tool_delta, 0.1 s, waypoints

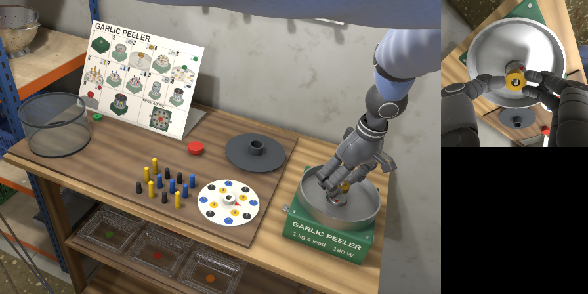R 339 617 638, -4 100 9, -88 1 -48, 30, tips 0 -27 158, 15 26 159, -15 25 160. Camera 752, 4 63 78, 100 -7 0

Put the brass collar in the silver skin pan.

R500501501500499500486t500504499i500496499m500497498
